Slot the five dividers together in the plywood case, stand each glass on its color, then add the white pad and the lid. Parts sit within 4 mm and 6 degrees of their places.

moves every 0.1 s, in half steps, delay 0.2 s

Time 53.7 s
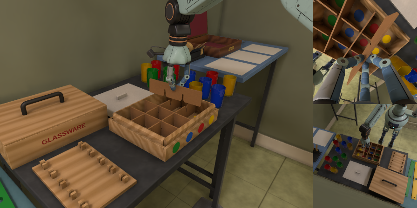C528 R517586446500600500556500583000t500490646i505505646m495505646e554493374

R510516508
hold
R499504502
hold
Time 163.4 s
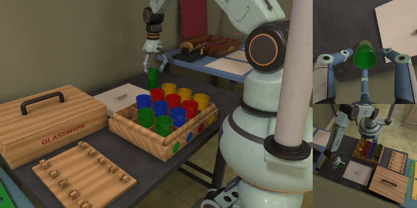C528 R496599528499600501400499500066t500459646i536521646m464520646e533485468

Rt500506498i491495497m509495497
Rt500513495i482490493m518490493
Rt500517493i477487490m523487490
hold
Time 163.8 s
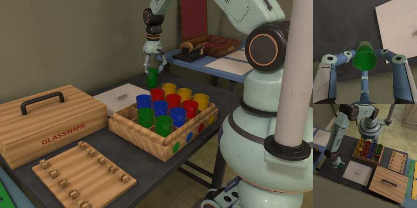C528 R496601528499600501400499500053t500466647i531518647m470517647e533486468

hold
R500488500t500516495
R499470497
R497446485
R494432469
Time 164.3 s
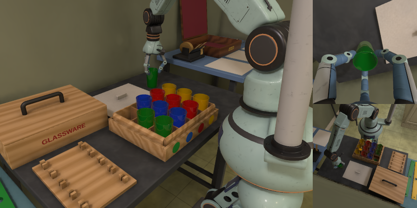C528 R496600528499600501400499500051t500468646i530517646m471517646e533485468

R491426447
R487430429498500499500
R484434418
R485440416
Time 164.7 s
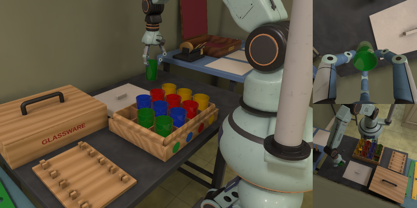C528 R495589524499600501400499500051t500468646i530517646m471516646e535476460

R484452409
R483466403
R481482398
R479494397
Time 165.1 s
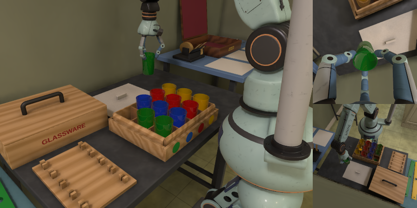C528 R491574503499600501400499500051t500468646i530517646m471516646e538464446

R481500398
R481500398
R480500395
R482500396
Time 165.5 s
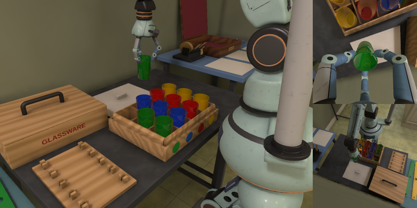C528 R487572481499600501400499500051t500468646i530517646m471516646e541458434

R482500396m523489491
R481500398
R480500395
R481498398
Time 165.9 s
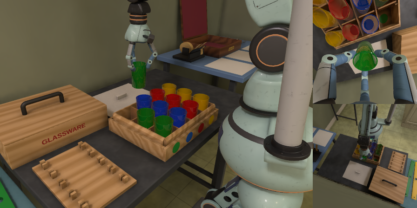C528 R483572458499600501400499500051t500468646i530517646m471517646e542454425

R483500406
R484502418
R489516446
R495530472
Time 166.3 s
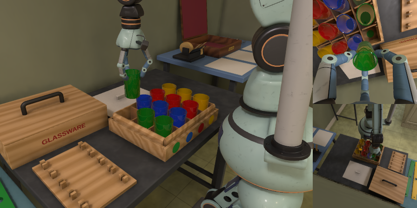C528 R479572436499600501400499500051t500468646i530517646m471517646e543453418

R497534489
R499530497
R500518500
hold
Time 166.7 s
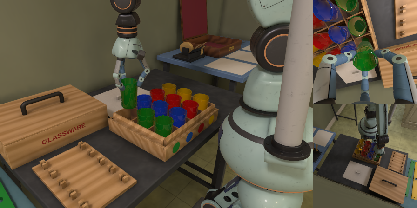C528 R477577428499600501400499500051t500468646i530517646m471517646e539454417

hold
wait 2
R501508498
R502516497
R501530498
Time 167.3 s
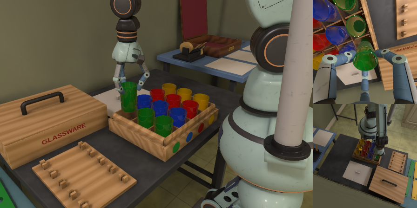C528 R477580428499600500400499500051t500468646i530517646m471517646e538455417

R500540500502500501500
R500548500i477489491
R501552498
R502550501
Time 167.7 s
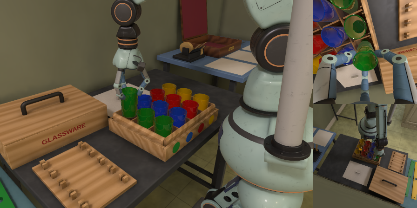C528 R477586428499600501400499500051t500468646i530517646m471517646e534457418

R502540501
R500526500
R500516500
hold
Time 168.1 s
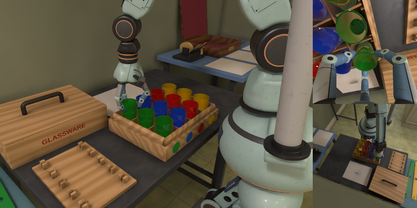C528 R477595428499600501400499500051t500468646i530518646m471517646e527462419

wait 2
Rt500508498i488494497m512494497
R500502500t500501500i499500500m501500500
Rt500498500i502501500m498501500
R500502500t500496500i503502500m497502500
R500500500t500490500i507504500m493504500
R500496500t500490500i507504500m493504500
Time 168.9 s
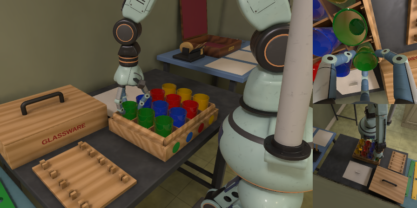C528 R477598428499600501400499500054t500467646i531519646m469518647e525463420

R500484500t500494500i504502500m495503500
R500474500m498501500
R499470502
R498474508500502500500t500505500i495497500m505497500
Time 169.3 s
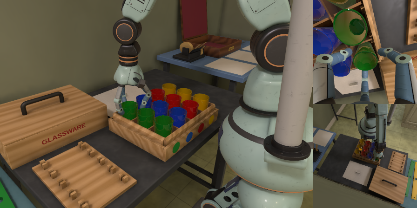C528 R477597428499600501400499500070t500457646i537522646m463522647e526462419

R493484528500510500500t500511500i490494500m510494500
R487494552500518500500t500511500i490494500m510494500
R478500577498524499500t500511500i490494500m510494500
R473502595500530500500t500502500i497498499m503498499
